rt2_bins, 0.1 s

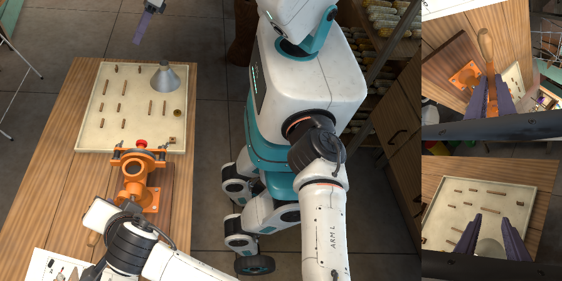R 515 -365 168, 44 45 -78, 19 -89 -40, 39. L 479 296 193, 35 -57 -74, 80 -23 55, 15. Base. Camera 305 577 835, -6 -59 -80, -100 2 6

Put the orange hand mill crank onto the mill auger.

0 128 128 128 128 128 128 177 124 132 114 118 141 133 255 128 128 128
